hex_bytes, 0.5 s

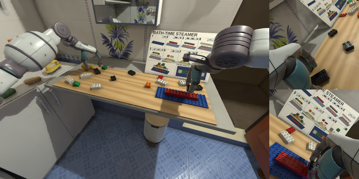R 275 303 416, 1 100 4, 32 -5 95, 25, tips 21 33 153, 33 79 154, 9 79 154. L -288 319 689, 3 100 3, -82 4 -58, 57, tips 21 -19 153, 34 -97 155, 9 -97 154. Base. Head 11 38. Camera 388, 0 61 79, 100 0 0

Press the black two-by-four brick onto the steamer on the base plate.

8037F692480981C7E5E947F48018038008008008008008008077899B48128137E5AAD8027B38018008628007FF86A800800800800800800
